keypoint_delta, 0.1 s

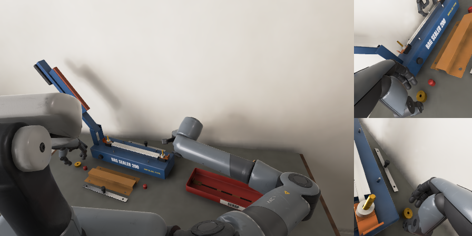R -5 624 708, -1 100 5, -22 -5 97, 37, tips 17 20 123, 26 74 124, 6 74 124, -13 40 67. L -427 624 664, -2 100 10, -73 5 -68, 38, tips 16 -20 123, 26 -74 125, 6 -74 125, -13 -40 66. Camera 673, -1 55 84, 100 2 0

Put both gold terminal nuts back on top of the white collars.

R500513503503500496501499505t500500500i500500500m500500500r500500500 L499513496t500500500i500500500m500500500r500500500
